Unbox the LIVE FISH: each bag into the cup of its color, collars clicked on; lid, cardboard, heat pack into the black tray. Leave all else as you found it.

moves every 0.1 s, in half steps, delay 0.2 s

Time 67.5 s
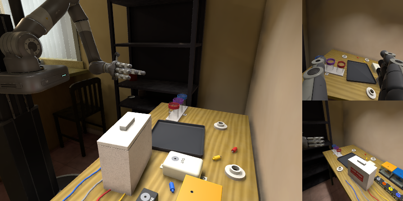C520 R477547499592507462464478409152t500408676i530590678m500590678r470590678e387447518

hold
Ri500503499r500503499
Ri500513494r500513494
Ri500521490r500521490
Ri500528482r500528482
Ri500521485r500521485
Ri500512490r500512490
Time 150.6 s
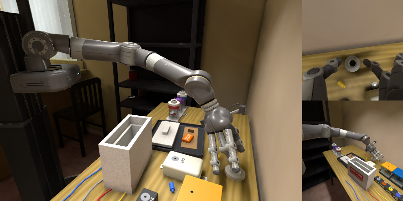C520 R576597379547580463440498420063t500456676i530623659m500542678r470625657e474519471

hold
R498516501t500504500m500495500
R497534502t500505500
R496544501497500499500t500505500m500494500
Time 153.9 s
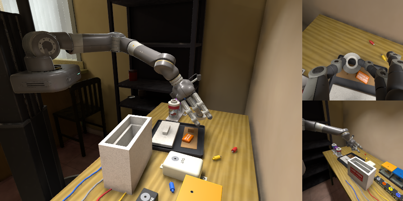C520 R557583447560580495495497400032t500469676i530603673m500525678r470595676e448505519

R470474608501472502500
R471474610501472502500
R473474608501472502500i500497501
R473474606500474500500
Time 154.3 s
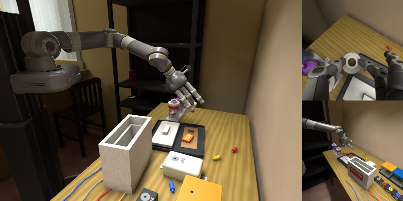C520 R550577472560580507516497401032t500469676i530598675m500525678r470595676e435500529

R473478598500476500500t500508498m500490497
R477486586501478502500t500505499m500494499
R482494571501480502500t500504499i500504498m500495499r500504498
R488508551501486502500i500506497r500506497
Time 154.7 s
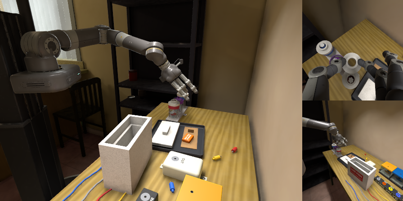C520 R544572496557580519535496407032t500469676i530595676m500525678r470595676e424495535

R492518532503492501500i500507497r500508497
R497514514502496499500i500506497r500506497
Rr500504498
hold
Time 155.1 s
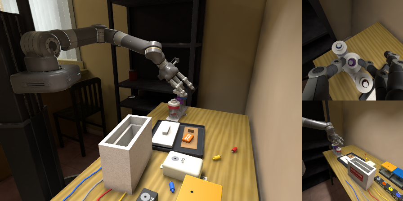C520 R541573508554580525545497411033t500469676i530600674m500525678r470600674e420494537

R499500498
R499502498
R501512497
R502522496501500502500i500501499r500501499
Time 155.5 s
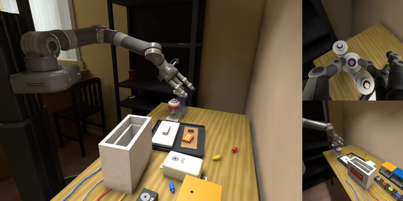C520 R541574508555580526546497411033t500468676i530604672m500525678r470603672e419495537

R502530499
R500532500e499524503
R500528500
R500524500
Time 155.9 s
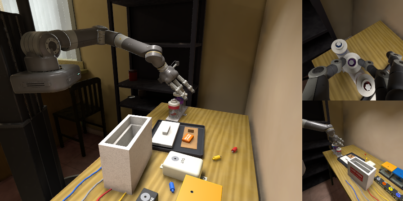C520 R541578508554580526546498411033t500468676i530604671m500525678r470604671e421497537

R499524498
R499526498
R500524500
R500532500t500506498i500499501m500494498r500499501
